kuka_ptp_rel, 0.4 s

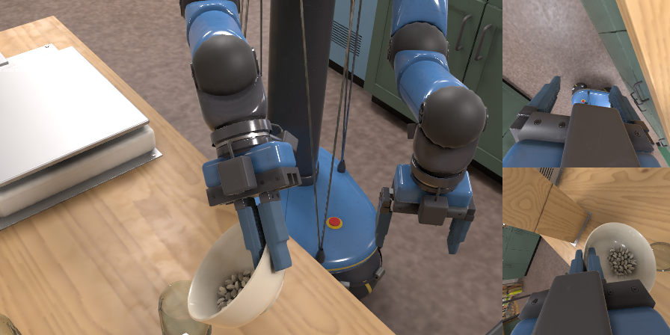R joints -14 63 47 10 -60 25, 869 18 1048, 70 33 -63, -1 -88 -48, 12. L joints 0 49 65 0 -114 0, 683 215 902, 0 0 -100, 0 -100 0, 94. Torso joints 580. Camera 1276 45 1557, -73 -9 -67, -13 99 1

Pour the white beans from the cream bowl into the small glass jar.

R: PTP_REL {A1 3.15, A2 -2.94, A3 4.60, A4 9.35, A5 0.91, A6 0.30}
R: GRIP(0.0)
